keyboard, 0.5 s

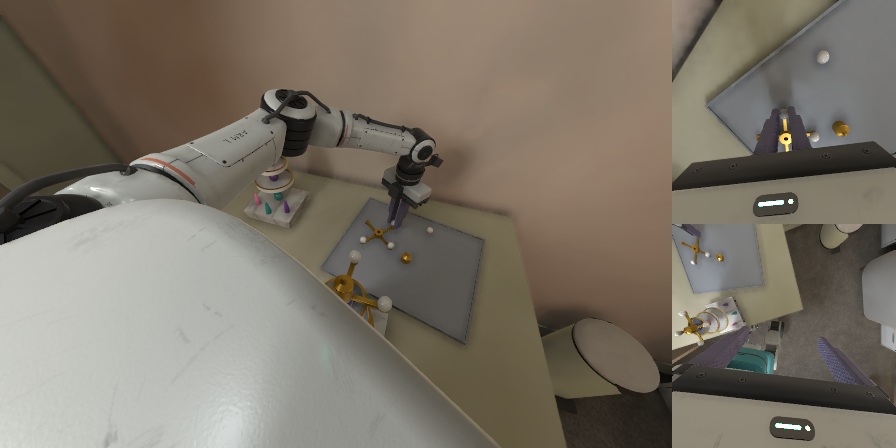R 308 89 -24, 0 100 0, 71 0 -70, 128. L 184 524 469, 0 100 0, 56 0 -83, 17. Base. Head 45 49. Camera 563, 0 75 66, 100 0 0

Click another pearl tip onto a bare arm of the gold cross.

L> f18 x17
